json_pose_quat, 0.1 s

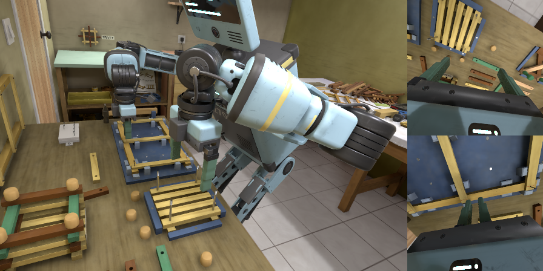R 488 -92 83, -3 0 -100, 17 99 -1, 15. L 500 329 209, 0 0 -100, 0 100 0, 110. Base. Camera 742 682 505, -54 -71 -45, -82 56 11
{"right": {"position": [0.488, -0.092, 0.083], "rotation": [0.016, -0.086, -0.996, 0.001], "gripper": 0.015}, "left": {"position": [0.500, 0.329, 0.209], "rotation": [0.002, -0.001, 1.000, 0.000], "gripper": 0.110}, "base": [0.000, 0.000, 0.000]}

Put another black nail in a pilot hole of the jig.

{"right": {"position": [0.523, -0.133, 0.081], "rotation": [0.009, -0.085, -0.996, 0.003]}}
